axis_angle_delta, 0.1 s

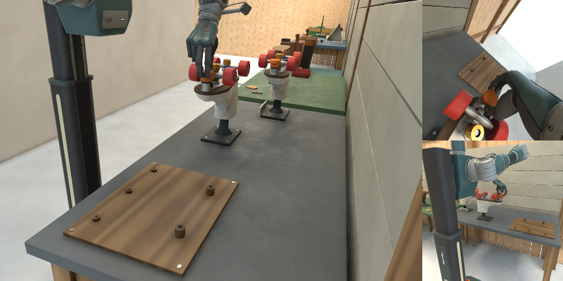R 480 -76 1021, 1 0 -100, 12 -99 0, 34, tips 14 22 124, 24 71 125, 5 71 125, -10 43 56, -22 42 51. Base. Camera 814 -921 1199, -32 86 -40, 93 36 5

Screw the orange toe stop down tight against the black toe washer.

position: -0.1 0.1 -0.1; rotation: 0.02 0.03 -1.00 18.5; gripper: 1.9; thumb: 0.4 1.9 -0.4; index: -0.2 -0.9 -0.2; middle: 0.0 -0.8 -0.2; ring: 0.0 0.0 0.0; little: 0.1 -0.1 0.1
base: 0.0 0.0 0.0
